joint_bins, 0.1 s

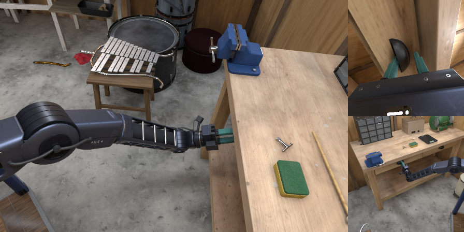R joints -88 90 -11 45 -133 71 66, 395 990 51, 66 66 35, -24 -25 94, 41. Camera 563 438 749, -42 48 -77, 67 74 9

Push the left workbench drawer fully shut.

126 126 128 135 128 132 131 95
